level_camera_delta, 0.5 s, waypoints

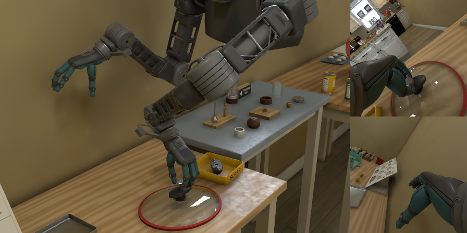R -309 477 1431, -30 94 -16, -81 -34 -48, 96, tips 15 -12 123, 21 106 124, 4 106 125, -13 107 122. L 11 735 1315, -1 100 0, -72 0 69, 26, tips 15 -26 124, 22 -67 126, 4 -67 125, -13 -62 122. Base. Camera 1622, 0 37 93, 100 0 0

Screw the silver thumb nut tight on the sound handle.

R500500500 L502500499501373501507t500504500i499496500m500496500r500492500 B500500500
